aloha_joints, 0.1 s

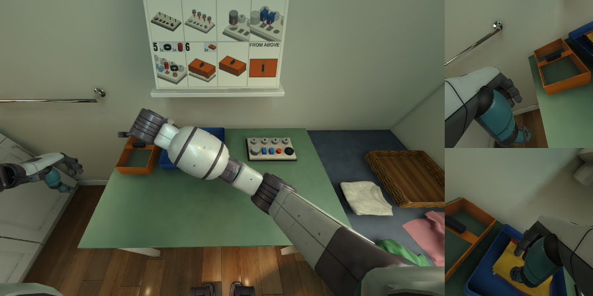R joints 59 -2 -60 99 0 -101 60, 635 235 143, 4 -1 -100, 100 0 4, 24, tips 21 36 153, 29 80 154, 5 81 154. L joints 38 111 -58 130 30 -32 85, 440 549 161, -1 0 -100, -97 -26 1, 56, tips 22 -19 154, 30 -96 155, 6 -96 155. Torso joints 509. Base. Head 0 52. Camera 170 0 693, 61 0 -79, 0 -100 0
[0.658, 1.933, -1.006, 2.265, 0.527, -0.556, 1.481, 0.47, 0.022, -0.019, 0.154, 0.030, -0.096, 0.155, 0.006, -0.096, 0.155, 1.037, -0.028, -1.051, 1.720, 0.003, -1.762, 1.042, 0.20, 0.021, 0.036, 0.153, 0.029, 0.080, 0.154, 0.005, 0.081, 0.154, 0.509, 0.000, 0.000, 0.000, -0.002, 0.909]

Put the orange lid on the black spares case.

[0.657, 1.931, -1.007, 2.263, 0.526, -0.555, 1.482, 0.47, 0.022, -0.019, 0.154, 0.030, -0.096, 0.155, 0.006, -0.095, 0.154, 1.139, -0.080, -1.157, 1.600, 0.077, -1.721, 1.164, 0.21, 0.021, 0.036, 0.153, 0.029, 0.080, 0.154, 0.005, 0.081, 0.154, 0.510, 0.000, 0.000, 0.000, -0.001, 0.908]
